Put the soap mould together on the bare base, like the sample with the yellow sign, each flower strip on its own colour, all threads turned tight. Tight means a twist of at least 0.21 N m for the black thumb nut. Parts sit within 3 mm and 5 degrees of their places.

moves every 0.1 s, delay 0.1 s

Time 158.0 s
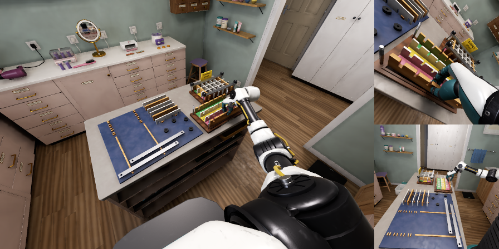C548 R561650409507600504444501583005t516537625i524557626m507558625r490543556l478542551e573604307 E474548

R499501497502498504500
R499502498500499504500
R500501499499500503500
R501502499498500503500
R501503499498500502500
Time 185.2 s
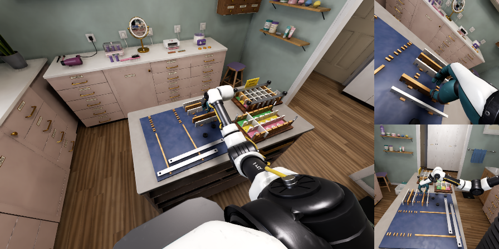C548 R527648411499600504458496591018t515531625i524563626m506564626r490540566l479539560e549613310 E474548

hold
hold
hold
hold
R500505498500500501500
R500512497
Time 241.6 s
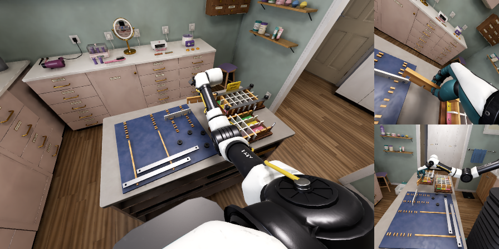C548 R522629423500600505485495599005t515537624i524557626m507558625r490543556l478542551e535603320 E474548

R544498482500521500500
R551498480500524500500
R557498478500526500500
R558498478500527500500
R559498478500528500500
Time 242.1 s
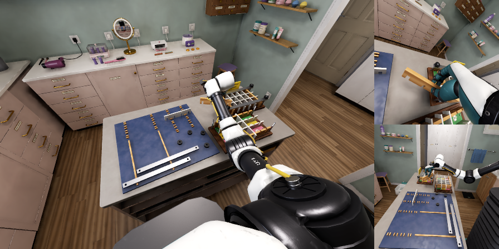C548 R546629415501600505524495597005t515537624i524557626m507558625r490543556l478542551e550609313 E474548

R558498478500528500500
R558498477500528500500
R558497477500528500500
R558497478500528500500
R559498478500528500500
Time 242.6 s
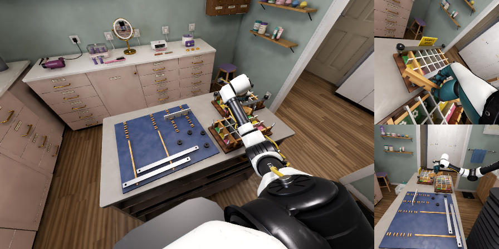C548 R574629405503600505565495576005t515537624i524557626m507558625r490543556l478542551e568608307 E474548

R558498478500527500500
R555498479500526500500
R548498481500523500500
R540500484500519500500
R528508489500513499500
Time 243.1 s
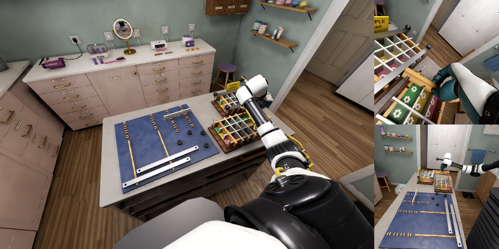C548 R599629397504600504589495545005t515537624i524557626m507558625r490543556l478542551e581601304 E474548

R516517493500508499500
R506523496500504500500
R502522498
R500514499
R499505499500500499500
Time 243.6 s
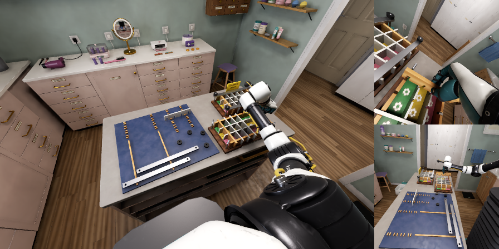C548 R604639395504600503592495538005t515537624i524557626m507558625r490543556l478542551e580603303 E474548

hold
hold
hold
R499499500499499500500
R499500502
R499502502
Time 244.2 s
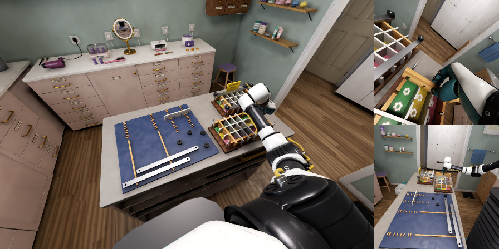C548 R604639395505600502592495538005t515537624i524557626m507558625r490543556l478542551e579604303 E474548

R499505500
R499508499501500499500
R499509498
R499508499
R499506499
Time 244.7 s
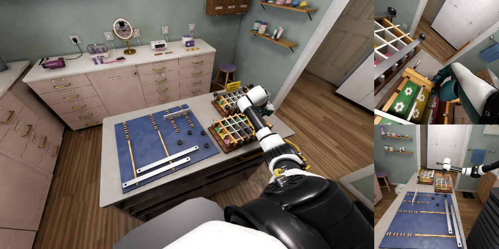C548 R604643396505600503592494538005t515537624i524557626m507558625r490543556l478542551e577605303 E474548

R499503499
hold
Rt501514495m499493496
hold
hold
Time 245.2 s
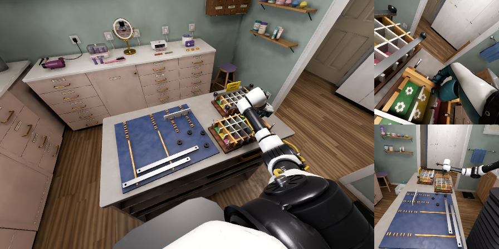C548 R604645396505600503592494538005t514537624i524557626m506557624r490543556l478542551e577606303 E474548

R500499499500501501500
R500500499
R499501499
R498501499
R499501499
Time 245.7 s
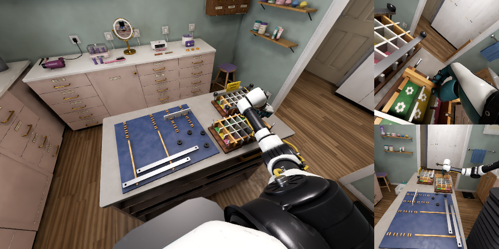C548 R604646396504600503593495538005t514537624i524556626m506557624r490543556l478542551e576606303 E474548

R501501499
R501501499
R499501498
R498504498
R499506498
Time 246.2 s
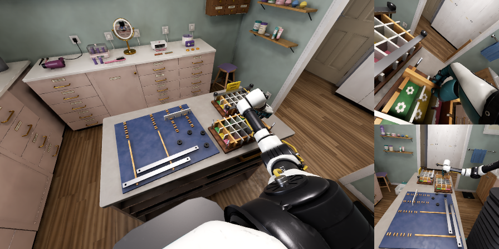C548 R604647396504600503592495538005t514537624i524556626m506557624r490543556l478542551e576606303 E474548

R499508499
R499507499
R499505499
R499503499
R499501499
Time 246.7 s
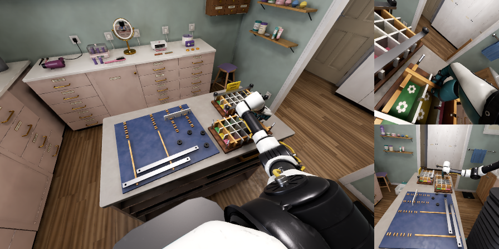C548 R604651396504600503593495538005t514537624i524556626m506557624r490543556l478542551e575607303 E474548

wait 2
Rt501508498i499496499m500497499
Rt499500500i500499500m500499500
R499498498t500498500i500502500m500502500
Rt500496500i500504500m500504500
Rt501492500i500510500m500509500r500499502l500499501
Ri500508499r500497503l501498505
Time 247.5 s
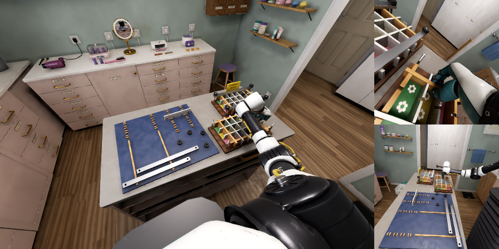C548 R604652396504600503593495538012t514534624i524560626m506561625r490543556l478542551e575608303 E474548

Ri500505500m500503501r500498506l500499503
Ri500501500r500499504l501499505
Rm500499500l501499504
Rr500500502
Rr500500502l500499502
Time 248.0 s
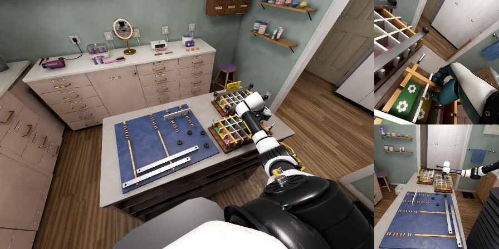C548 R604652396504600503592495538024t515527625i524567626m506566625r490540562l479539557e575608303 E474548

Rr500500502l500500502
R499493499r500500502
R499484499r500500502
R500474499i500499500r500500502
R500468499
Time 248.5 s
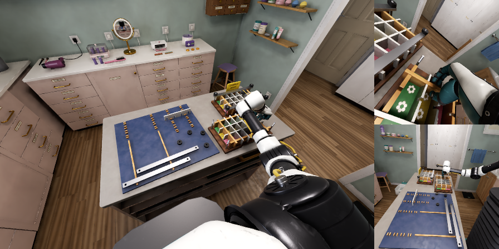C548 R604647396505600503592495538024t515527625i524566626m506566625r490540566l479539560e576606303 E474548

R500467499
R499470499
R499478499
R499488499
hold
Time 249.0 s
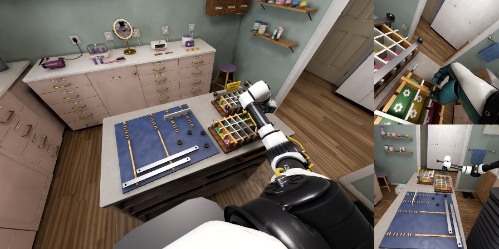C548 R604636396505600503593495538023t515527625i524566626m506566625r490540566l479539560e580603304 E474548

hold
R499498498
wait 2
R499498499
hold
R498498500t500502500i499498500
R492498500500497500500t500501500i500499500m500499500
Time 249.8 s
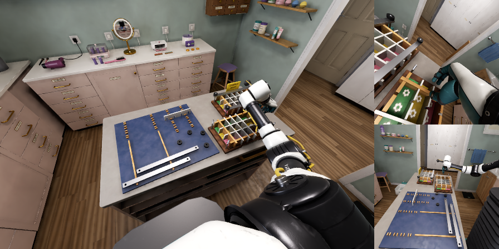C548 R604636396504600503593495538023t515527625i524566626m506566625r490540566l479539560e580603304 E474548

R483498502500494500500t500501500
R472498503500490500500
R463498505500487500500
R453499507500483500500
R447499508500480500500
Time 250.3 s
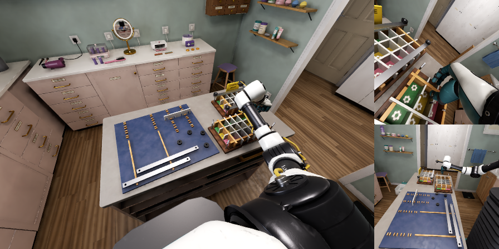C548 R593636397504600503586495550021t515529625i524565626m506565625r490540566l479539560e575607304 E474548

R442499509500478499500
R441498509500478499500
R441499509500478500500
R441498510500477501500
R441499509500477500500
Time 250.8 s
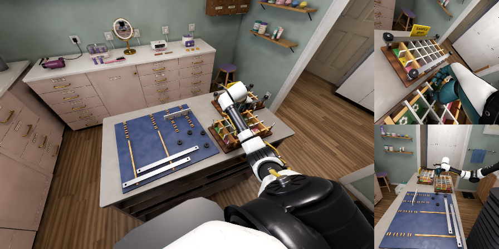C548 R566636402504600504563494577021t515529625i524565626m506565625r490540566l479539560e561614304 E474548

R441498509501478500500
R440499509501478500500
R441498509500478500500
R441499509500478500500
R441499509500478500500
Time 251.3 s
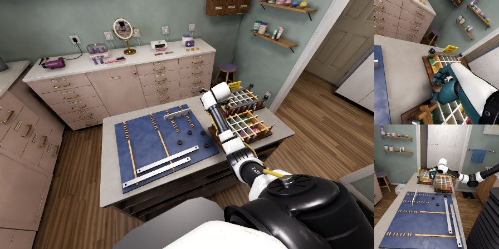C548 R538636407502600505531494595021t515529625i524565626m506565625r490540566l479539560e543616307 E474548

R441499509500478501500
R441498509500478501500
R442498509501478500500
R442498508501478500500
R441498508500478500500
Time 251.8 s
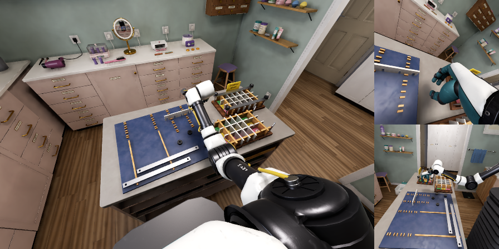C548 R510636411500600506495494600021t515529625i524565626m506565625r490540566l479539560e526613310 E474548

R442498508500478500500
R446500508500479500500
R453504507501482500500
R467517505501488501500
R481528502501493501500
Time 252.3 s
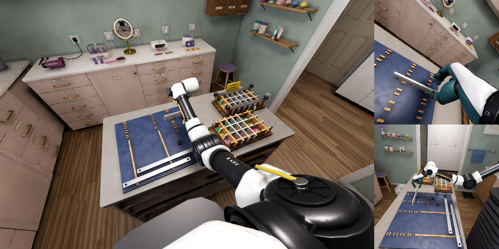C548 R485638415499600505463495593021t515529625i524565626m506565625r490540566l479539560e514604314 E474548

R493532500500497500500
R498526499
R500514498
R500505498
hold
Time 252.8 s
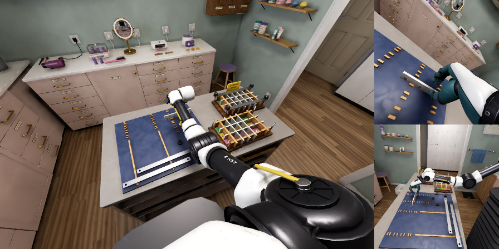C548 R482650416499600505459495591021t515529625i524565626m506565625r490540566l479539560e513604314 E474548

hold
hold
R499505498
R498512498500499500500
R498517498
R498515498
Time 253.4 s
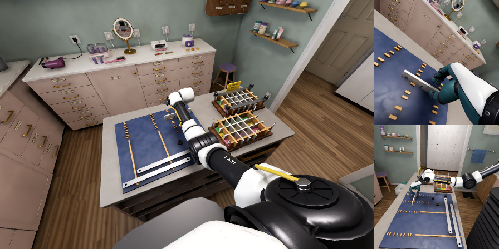C548 R482653415499600505459495591021t515529625i524565626m506565625r490540566l479539560e513604314 E474548

R499509498
hold
R500499499
Rt500505500i500494500m500495500
hold
